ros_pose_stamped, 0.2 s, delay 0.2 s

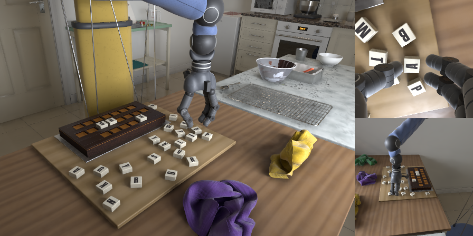R 756 -73 57, 1 0 -100, 15 99 1, 33, tips 0 -28 177, 15 27 178, -15 27 178. Base. Camera 1334 -627 475, -69 56 -46, 61 79 4
pose: {position: {x: 0.7561, y: -0.0734, z: 0.0569}, orientation: {x: 0.074, y: 0.997, z: 0.003, w: 0.005}}
gripper: {position: 0.0326}
thumb: {thumb_x: 0.0000, thumb_y: -0.0280, thumb_z: 0.1767}
index: {index_x: 0.0152, index_y: 0.0271, index_z: 0.1780}
middle: {middle_x: -0.0152, middle_y: 0.0271, middle_z: 0.1783}
base: {forward: 0.0000, left: 0.0000, turn_left: 0.000}

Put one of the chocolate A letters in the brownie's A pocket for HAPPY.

pose: {position: {x: 0.7609, y: -0.0717, z: 0.0531}, orientation: {x: 0.133, y: 0.991, z: 0.003, w: 0.005}}
gripper: {position: 0.0332}
thumb: {thumb_x: 0.0000, thumb_y: -0.0281, thumb_z: 0.1766}
index: {index_x: 0.0152, index_y: 0.0276, index_z: 0.1779}
middle: {middle_x: -0.0152, middle_y: 0.0272, middle_z: 0.1782}
